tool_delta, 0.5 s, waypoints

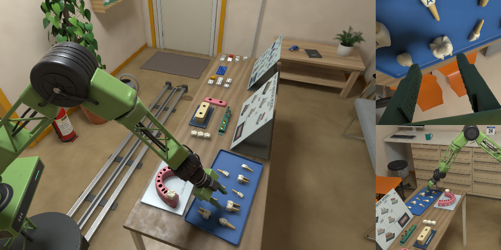R 141 844 478, 62 78 -12, 41 -18 89, 52. Base. Camera 913, 0 68 74, 100 0 0

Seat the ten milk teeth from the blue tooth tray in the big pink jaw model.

R487508528505487473500 B500500500
